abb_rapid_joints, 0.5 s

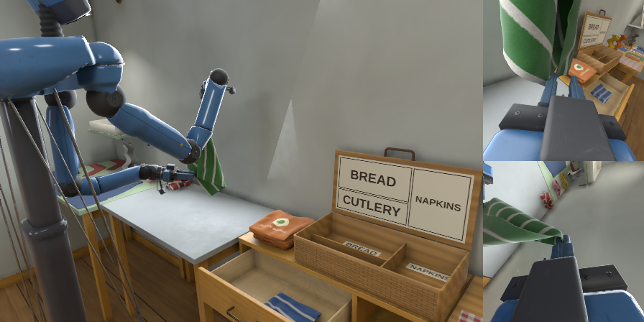R joints -3 45 105 58 -106 -119, 612 -11 1392, 27 82 -50, 15 47 87, 2. L joints -6 -11 104 73 -42 -76, 518 27 1064, 69 -71 -15, -72 -69 -1, 26. Torso joints 814. Base. Camera -356 -1269 1547, 66 71 -27, 72 -69 -7
T_ROB_R: MoveAbsJ [-2.6,44.7,105.4,57.7,-106.2,-119.3], vmax, fine, tool0;
T_ROB_R: g_MoveTo 1.9;
T_ROB_L: MoveAbsJ [-6.0,-11.1,104.5,73.4,-41.6,-75.6], vmax, fine, tool0;
T_ROB_L: g_MoveTo 26.2;
Set_torso [814.2];
Set_base [0.0,0.0,0.0];

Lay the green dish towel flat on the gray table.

T_ROB_R: MoveAbsJ [-2.6,44.8,105.4,57.7,-106.2,-119.3], vmax, fine, tool0;
T_ROB_R: g_MoveTo 0.9;
T_ROB_L: MoveAbsJ [-6.5,-8.9,102.3,73.1,-41.2,-75.3], vmax, fine, tool0;
